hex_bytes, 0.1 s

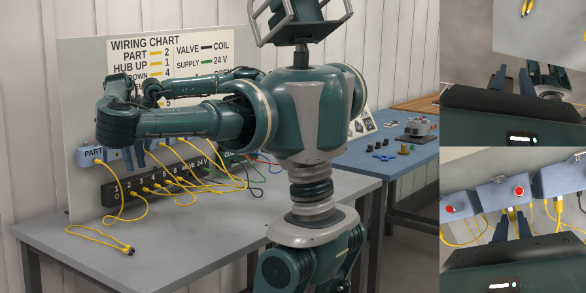R -253 508 1875, -20 96 19, 68 0 73, 20. L -221 445 1480, 20 96 -17, 67 0 74, 28. Base. Camera 723, 0 26 97, 100 1 0

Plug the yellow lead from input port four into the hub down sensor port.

800800800800800800C7B800800800800800800BFF800800800
